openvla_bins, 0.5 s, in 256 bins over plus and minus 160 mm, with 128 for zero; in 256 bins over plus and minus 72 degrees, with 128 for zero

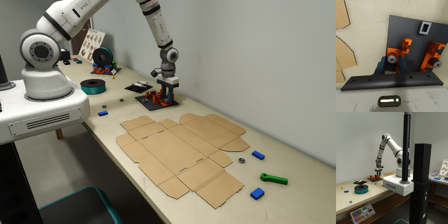R -6 -71 1072, -5 89 46, -71 -36 61, 34. Base. Camera 1294, 5 -89 -46

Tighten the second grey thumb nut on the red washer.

127 128 128 131 77 101 78 128 128 128
